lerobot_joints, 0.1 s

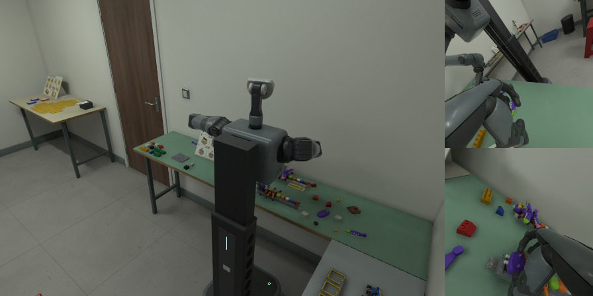R joints 69 10 -101 96 -148 88 -54, 344 87 831, 0 0 -100, 98 -20 0, 22, tips 17 19 108, 26 72 109, 6 45 64, -13 42 57. L joints 26 78 -42 72 115 -98 -133, 397 520 923, -2 -2 -100, 59 81 -3, 14, tips 18 -25 108, 26 -67 109, 6 -44 75, -13 -40 67. Torso joints 760. Base. Camera -986 -601 1889, 70 54 -46, 61 -79 0
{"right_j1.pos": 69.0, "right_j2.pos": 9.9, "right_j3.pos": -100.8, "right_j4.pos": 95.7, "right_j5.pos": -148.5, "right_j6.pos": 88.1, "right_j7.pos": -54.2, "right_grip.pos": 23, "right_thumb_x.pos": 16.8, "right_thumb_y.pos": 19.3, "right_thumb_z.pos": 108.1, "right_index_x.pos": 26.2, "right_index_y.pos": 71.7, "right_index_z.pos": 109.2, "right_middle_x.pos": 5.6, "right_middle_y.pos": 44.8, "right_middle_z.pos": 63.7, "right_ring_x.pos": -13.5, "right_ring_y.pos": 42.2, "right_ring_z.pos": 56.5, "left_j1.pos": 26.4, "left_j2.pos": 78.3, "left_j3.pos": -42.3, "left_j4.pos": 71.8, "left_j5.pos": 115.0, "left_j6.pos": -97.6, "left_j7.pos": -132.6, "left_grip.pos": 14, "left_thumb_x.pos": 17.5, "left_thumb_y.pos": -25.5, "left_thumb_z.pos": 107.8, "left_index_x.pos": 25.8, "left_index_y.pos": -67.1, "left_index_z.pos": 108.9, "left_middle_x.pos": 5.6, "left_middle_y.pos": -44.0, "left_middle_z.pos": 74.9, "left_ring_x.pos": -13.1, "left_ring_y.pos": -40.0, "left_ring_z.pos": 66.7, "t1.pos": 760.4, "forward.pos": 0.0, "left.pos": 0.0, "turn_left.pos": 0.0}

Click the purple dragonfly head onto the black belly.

{"right_j1.pos": 68.9, "right_j2.pos": 10.1, "right_j3.pos": -101.1, "right_j4.pos": 95.4, "right_j5.pos": -148.7, "right_j6.pos": 87.6, "right_j7.pos": -54.2, "right_grip.pos": 8, "right_thumb_x.pos": 18.1, "right_thumb_y.pos": 33.1, "right_thumb_z.pos": 104.0, "right_index_x.pos": 25.2, "right_index_y.pos": 58.6, "right_index_z.pos": 104.1, "right_middle_x.pos": 5.6, "right_middle_y.pos": 44.8, "right_middle_z.pos": 63.6, "right_ring_x.pos": -13.3, "right_ring_y.pos": 41.5, "right_ring_z.pos": 56.9, "left_j1.pos": 26.5, "left_j2.pos": 78.3, "left_j3.pos": -42.3, "left_j4.pos": 71.8, "left_j5.pos": 115.0, "left_j6.pos": -97.6, "left_j7.pos": -132.6, "left_grip.pos": 14, "left_thumb_x.pos": 17.5, "left_thumb_y.pos": -25.0, "left_thumb_z.pos": 108.1, "left_index_x.pos": 26.2, "left_index_y.pos": -67.4, "left_index_z.pos": 109.4, "left_middle_x.pos": 5.6, "left_middle_y.pos": -44.0, "left_middle_z.pos": 75.0, "left_ring_x.pos": -13.3, "left_ring_y.pos": -39.9, "left_ring_z.pos": 66.7, "t1.pos": 760.5, "forward.pos": 0.0, "left.pos": 0.0, "turn_left.pos": 0.0}
